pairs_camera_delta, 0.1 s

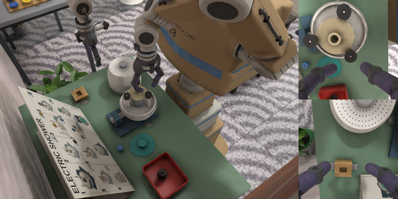R -219 -161 921, 0 60 80, 55 67 -50, 50, tips 0 -34 146, 0 33 147. L -7 -45 819, 0 60 80, 88 -38 28, 33, tips 0 25 146, 0 -24 146. Base. Camera 831, 0 -60 -80

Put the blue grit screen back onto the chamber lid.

R: position x=+0 y=+0 z=+0 rotation rx=+0.1 ry=+0.0 rz=+0.0 grip=+1 thumb thumb_x=+0 thumb_y=+0 thumb_z=+0 index index_x=+0 index_y=+0 index_z=+0 | L: position x=-13 y=+11 z=-16 rotation rx=+0.0 ry=-15.3 rz=-20.9 grip=+1 thumb thumb_x=+0 thumb_y=+0 thumb_z=+0 index index_x=+0 index_y=-1 index_z=+1
